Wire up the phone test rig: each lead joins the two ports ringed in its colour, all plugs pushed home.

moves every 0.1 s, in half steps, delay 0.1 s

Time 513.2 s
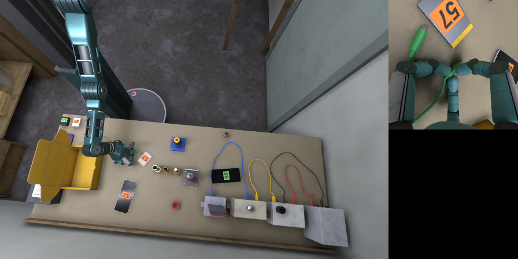C572 R413767292535585460464473411011t500486637i511506637m487507636e390692361

Rt500501498i498499498m502499498
Rt500503497i495497496m504498496
Rt500504497m504498496
R502504504i497498499
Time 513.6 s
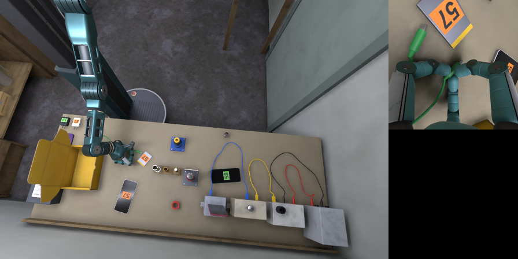C572 R413767292535585460464473411009t500486636i509505634m488507636e391692361

R502498504i499500501
R502492502t500504497i501500502m504497497
R500480500t500503497i502501502m504497497
R500472500t500502498i502501502m503497498
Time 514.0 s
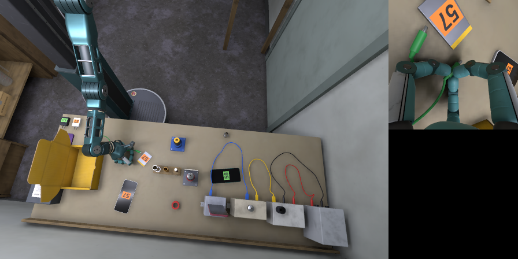C572 R413766292535585461464474410008t500487636i508505635m488507636e391693362

R500472502m503497497
R500476502t500503498m503497498
Rm503497497
R500496500m503497498
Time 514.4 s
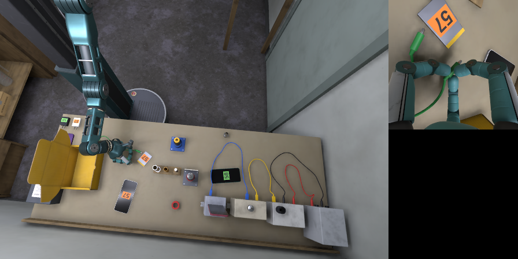C572 R413760292535585461464474411009t500486636i509505636m488507636e391695364

Rm503497497
Rm503497497
Rm503497497
Rm503497497
